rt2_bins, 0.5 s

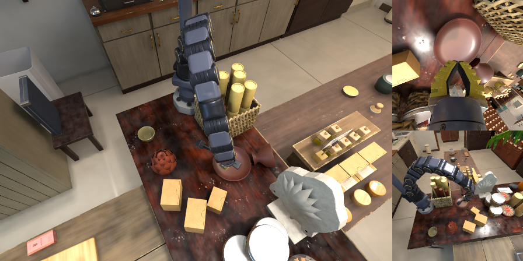R 245 -314 1024, 12 35 -93, 32 87 37, 0. Camera 226 -633 1666, -17 53 -83, 96 29 0

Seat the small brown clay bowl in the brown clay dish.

0 147 143 150 84 147 103 224
